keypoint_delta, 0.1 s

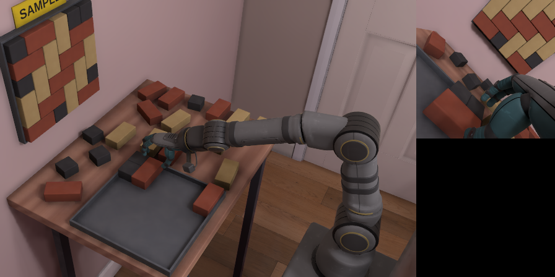R -76 869 907, -29 95 15, -84 -32 44, 47, tips 13 11 104, 18 70 106, 3 70 105. Base. Camera 940, 5 66 75, 100 -7 0

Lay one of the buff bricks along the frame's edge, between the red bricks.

R550488509528501488514512487t500498500i500500500m500499500 B500500500
